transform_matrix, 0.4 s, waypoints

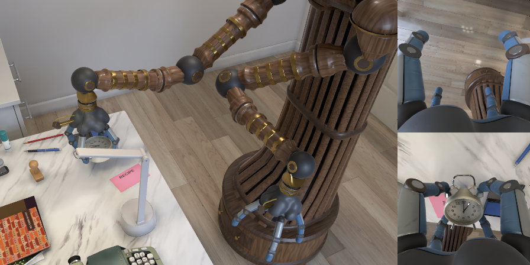R 877 -103 100, 5 8 -100, -63 -77 -9, 106, tips 0 -59 178, 59 1 178, 1 66 178, -67 0 178. L 456 406 18, 26 5 -96, 81 -56 19, 195, tips 0 110 179, 110 0 179, 0 -110 179, -110 0 179. Camera 1069 960 1183, -36 -63 -69, -89 46 6
right matrix: 0.771 -0.635 0.048 0.877 -0.636 -0.768 0.077 -0.103 -0.012 -0.090 -0.996 0.100; gripper: 0.106; thumb: 0.000 -0.059 0.178; index: 0.059 0.001 0.178; middle: 0.001 0.066 0.178; ring: -0.067 0.000 0.178
left matrix: 0.534 0.805 0.259 0.456 0.824 -0.563 0.053 0.406 0.188 0.185 -0.965 0.018; gripper: 0.195; thumb: 0.000 0.110 0.179; index: 0.110 0.000 0.179; middle: 0.000 -0.110 0.179; ring: -0.110 0.000 0.179

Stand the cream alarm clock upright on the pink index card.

right matrix: 0.901 -0.377 0.216 0.855 -0.432 -0.830 0.353 -0.081 0.046 -0.411 -0.910 0.130; gripper: 0.092; thumb: 0.000 -0.026 0.167; index: 0.012 -0.001 0.159; middle: 0.000 0.017 0.161; ring: -0.018 0.001 0.161
left matrix: 0.534 0.805 0.259 0.456 0.824 -0.563 0.053 0.405 0.189 0.185 -0.964 0.018
